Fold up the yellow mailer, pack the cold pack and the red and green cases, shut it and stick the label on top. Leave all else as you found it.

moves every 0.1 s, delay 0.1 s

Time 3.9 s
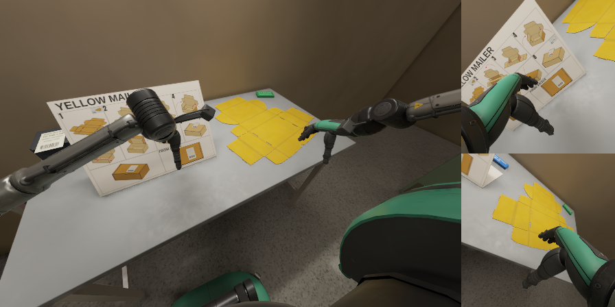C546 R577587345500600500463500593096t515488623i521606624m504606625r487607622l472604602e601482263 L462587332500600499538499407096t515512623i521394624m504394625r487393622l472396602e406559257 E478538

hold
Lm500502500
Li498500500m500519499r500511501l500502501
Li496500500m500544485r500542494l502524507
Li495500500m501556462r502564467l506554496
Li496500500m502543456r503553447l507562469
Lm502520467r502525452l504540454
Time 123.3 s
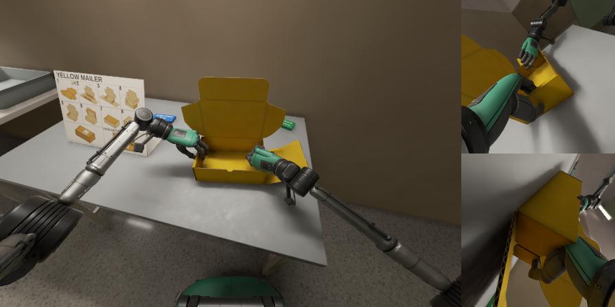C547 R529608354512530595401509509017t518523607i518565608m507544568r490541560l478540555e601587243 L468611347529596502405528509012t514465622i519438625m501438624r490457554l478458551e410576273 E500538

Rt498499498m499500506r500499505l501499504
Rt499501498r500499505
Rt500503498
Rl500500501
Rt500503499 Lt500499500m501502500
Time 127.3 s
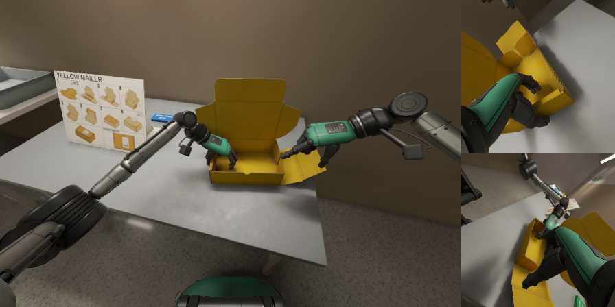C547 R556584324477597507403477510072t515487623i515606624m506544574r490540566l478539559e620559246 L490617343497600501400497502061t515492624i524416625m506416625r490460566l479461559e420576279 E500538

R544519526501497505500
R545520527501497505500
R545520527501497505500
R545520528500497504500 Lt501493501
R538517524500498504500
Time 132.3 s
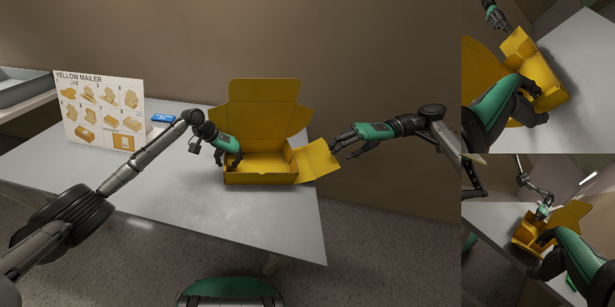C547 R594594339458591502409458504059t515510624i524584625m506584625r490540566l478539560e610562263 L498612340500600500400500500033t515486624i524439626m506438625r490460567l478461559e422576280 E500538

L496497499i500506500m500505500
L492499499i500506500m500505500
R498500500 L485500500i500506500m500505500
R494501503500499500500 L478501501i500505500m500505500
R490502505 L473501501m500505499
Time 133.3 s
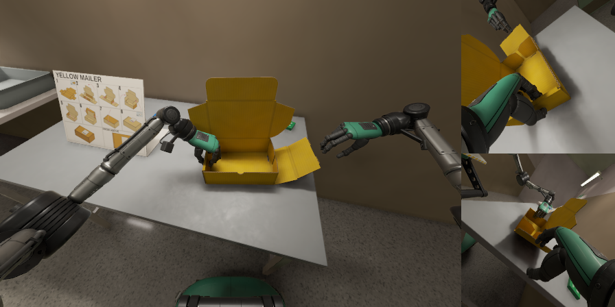C547 R587596343458591500409458501059t515510624i524584625m506584625r490540566l478539560e606563267 L478611341500600501400500500005t516474623i523453624m506454622r490459564l479461557e411575274 E500538

R490503505501499500500 L476500501i496511495m499506498r500500497
R494501503500499500500 L486500500t500481495m500507497r500500497l501500498
R498500501 Lr500500497l500500498
Ll500500498
Lt501480494r500499497l500500498
hold
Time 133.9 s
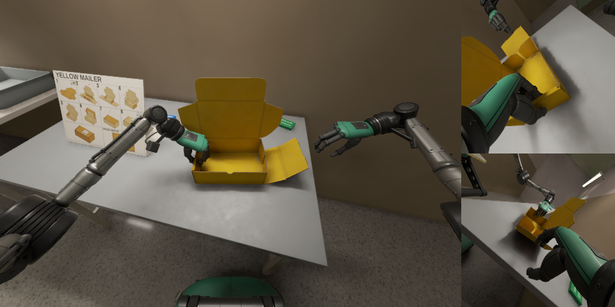C547 R585597344458591500409458500059t515510624i524584625m506584625r490540566l478539560e605563269 L471611341500600501400500500004t516474624i524455624m504455623r490459558l479460553e408575273 E500538

Lr500499498l500499498
R500499499 L499500500
R499498498 L498500499
Li495510495m501507496r500499499l500499499
hold
hold
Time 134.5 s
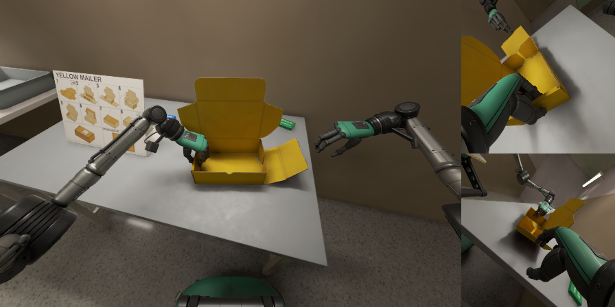C547 R585597344458591500409458500059t515510624i524584625m506584625r490540566l478539560e605564268 L471611341500600500400500500004t515474624i522455624m505454623r490458556l478459551e407575272 E500538

hold
Lt501487497i499508497m500505497
Lt500497499i500502499m500501499
Lt500501500i500499500m500499500
Lt500501500i500499500m500499500
Lt500502500i500498500m500498500
Lt500502500i500497500m500497500
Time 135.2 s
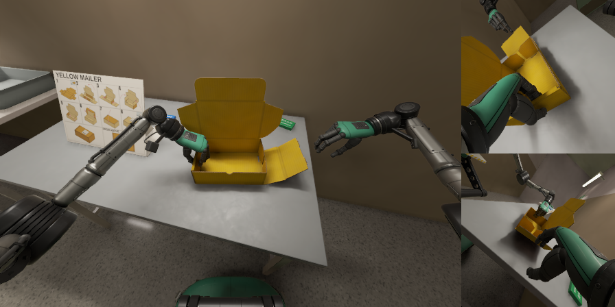C547 R585597344458591500409458500059t515510624i524584625m506584625r490540566l478539560e605564268 L471611341500600500400500500008t515476624i522453624m505453623r490458556l478458551e407575272 E500538

Lt500506500i500489500m499488501r500501502l500501501
L500500500t500509500i500479501m500478501r500501504l501502505
Lt500512500i501475501m501475501l500501504
Lt500515500i501476501m502477501r500501507l501502504
Lt500513500i501482500m501483501r500501505l500501504
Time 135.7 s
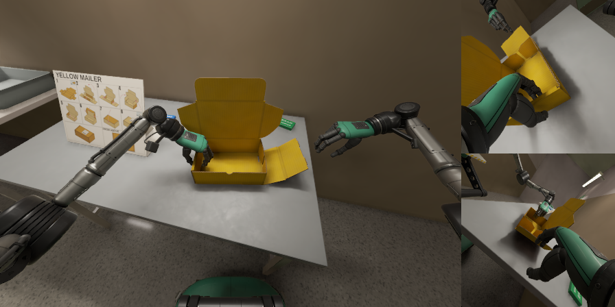C547 R585597344458591500409458500059t515510624i524584625m506584625r490540566l478539560e605564268 L471611341500600500400500500042t515486624i522430625m505429624r490459560l478460555e407575272 E500538

Lt500507500i501489500r500501505l501501504
Lt500501500m500495500
Lt500497500r499500503
Lt500495500r499500503l500500501
hold
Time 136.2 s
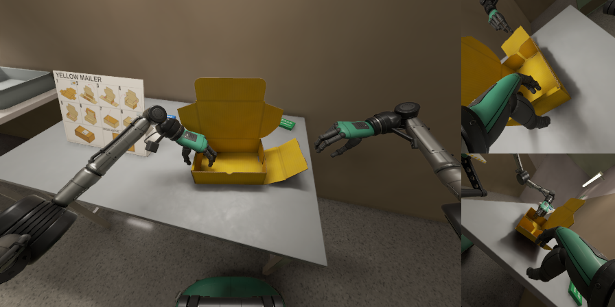C547 R585597344458591500409458500059t515510624i524584625m506584625r490540566l478539560e605564268 L471611341500600501400500500063t515493624i523416625m506416625r490460566l479461559e407575272 E500538

L499500500
L496498500500501500500
L494494500500502500500
L494488500
L497479500r501501500
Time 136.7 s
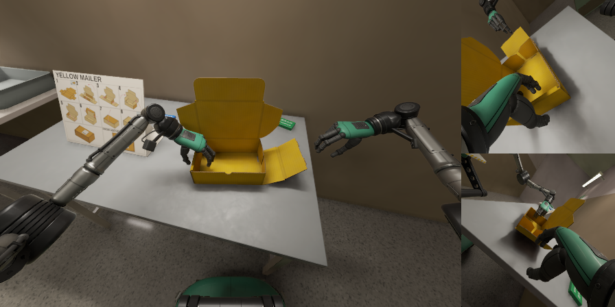C547 R585597344458591500409458500059t515510624i524584625m506584625r490540566l478539560e605564268 L469609341500600501400500502060t515491624i523416625m506416625r490460567l478461559e407574272 E500538

L503467499500499501500r501500499
L512461499500498502500
L527471499
L538486499499499500500
L543501498
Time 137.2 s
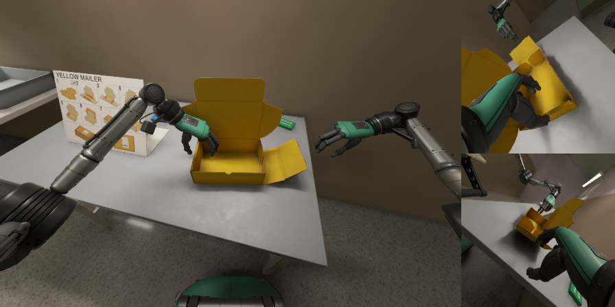C547 R585597344458591500409458500059t515510624i524584625m506584625r490540566l478539560e605564268 L478595341498600500400498500060t515491624i523416625m506416625r491460567l479461559e411570278 E500538

L538513499e519503508
R498501498 L525529499
R496503497500501500500 L510541500
R495504496 L502547499
R495504497 L500543500
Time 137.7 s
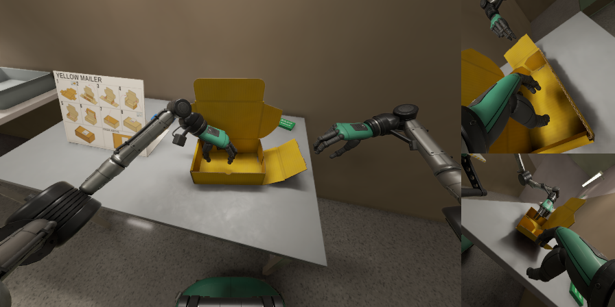C547 R583598343458591501409458501059t515510624i524584625m506584625r490540566l478539560e606565267 L489611341498600500400498500060t515491624i523416625m506416625r491460567l479461559e417575278 E500538

R496505497500501500500 L500536500
R496504497 L500527500
R496504496 L500514500
R496504498500501501500
Lm501499501
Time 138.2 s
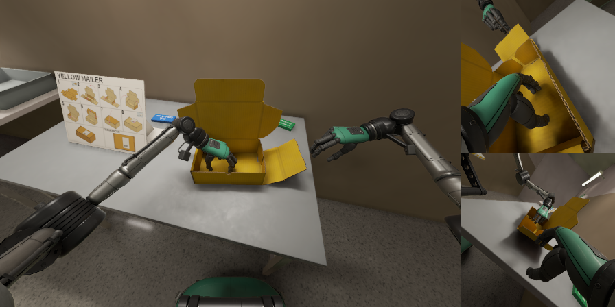C547 R581600342458591501409458502059t515510624i524584625m506584625r490540566l478539560e607567265 L489620342500600501400500500059t515491624i524417625m506417625r491460567l479461559e418578277 E500538

Li500498501m501498501
Lt500499501i500497501
R500500501
R498505501 Li500496501
R490519500 Lm500497501
R480526500500501501500
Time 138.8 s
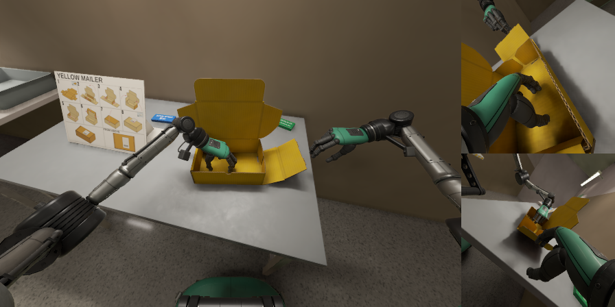C547 R580602342457590502410457502059t515510624i524584625m506584625r490540566l478539560e606569264 L489619342500600501400500500059t515491625i524417626m506416625r491460567l479461559e418578277 E500538

R470513501500501503500e497511494 L499512499i499495500
R465492502500500507500e498507495
R463477502500500511500
R461474503500500514500 Li500494500
R457477503500500516500
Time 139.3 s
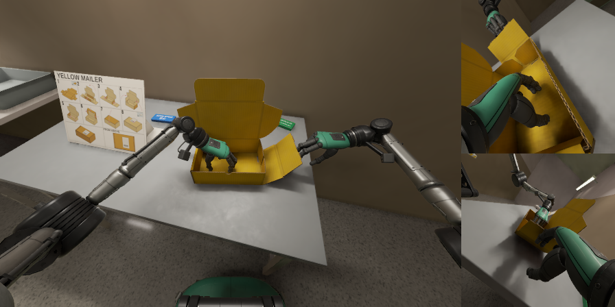C547 R564601341448585502415448503059t515510624i524584625m506584625r490540566l478539560e604573262 L489619341500600501400500500059t515491625i524417626m506416625r491460567l479461559e418578277 E500538

R453484503500500517500
R451491503500500515500
R456496503501500512500 Li500493499m501497500
R474499503501500507500
R491500502
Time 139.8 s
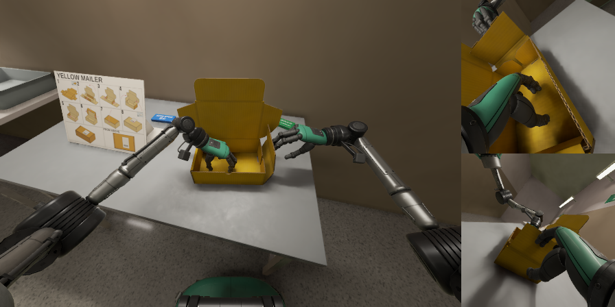C547 R541594342429570502430429502059t515510624i524583625m506584625r490540566l478539560e596581262 L489619341500600501400500500060t515491625i524415625m506416625r491460567l479461559e418578277 E500538

hold
Lt500499499m500497501
Ri500502500 Li499498500
Li499499501
R500502502 Lm500496502
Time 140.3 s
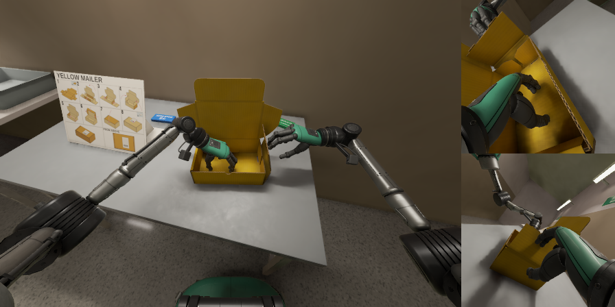C547 R540594342428569503431428502059t515510624i524584625m506584625r490540566l478539560e596581262 L490619341500600501400500500062t515491624i524413625m507416624r491460567l479461559e418578277 E500538

R500503503i500502501 Li500500501
Lt500499501
Li500501501
hold
Li500502500
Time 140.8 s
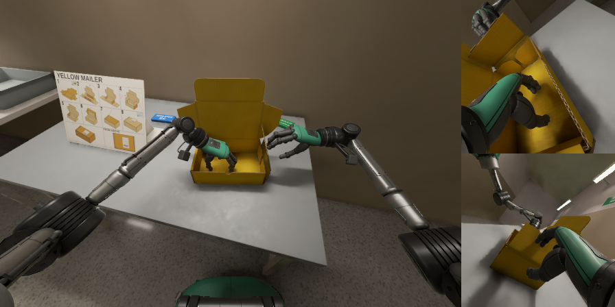C547 R540595343428569503431428502060t515510624i524585626m506584625r490540566l478539560e596581263 L489619341500600501400500500061t515491624i524413626m506416625r491460567l479461559e418578277 E500538

R488506502499500501500i500499499e498502500
R470513502499500503500e489508501 Lt500494500i500500499m500501500r500500499
R464516503500500499500e488508502 Lt500488499i500503500m500504499r500500497l500499498
R474515503500501491500t500501500i500499500 Lt501484499i500505500m500506499l501500497
R486514502500501485500t500505500i500495500m500496500 Lt501486499m500505499r500500497l501499497
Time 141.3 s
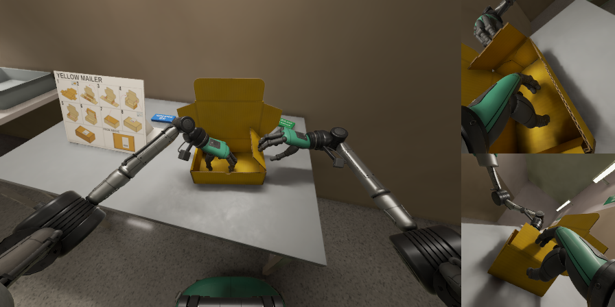C547 R530599343428570503430428502059t515510624i524584625m506583625r490540566l478539560e592583264 L490619341500600501400500499060t515490624i524414625m506417625r491460565l479461558e418578277 E500538

R491516501499500483500m500496501 Lt501491500m500501500r499500497l501499497
R493516502499500486500t500505500i500495500 Lt500497500m500498501l500500498
R496514502499500491500t500504500i500500501m500501500 Lt500500501i500504500m500497501r500500497l500500498
R497509501t500504500i500501500m500502500 Lt500502500r500499498l500499498
R496505501500500498500t500504500 Lm500497500l500499499
